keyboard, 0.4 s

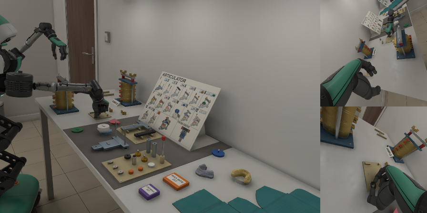R -312 504 1299, -1 100 0, 3 0 100, 8, tips 18 30 106, 18 62 108, 6 44 66, -10 40 58, -22 40 53. L -658 250 1697, 0 100 -1, -95 0 32, 36, tips 15 -21 124, 24 -72 125, 7 -73 125, -10 -40 66, -21 -39 59. Base. Camera 513, 2 31 95, 100 -6 0

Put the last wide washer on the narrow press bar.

R> a31 r39 w13 e4 x3 middle 0 1 1 ring -1 2 -1
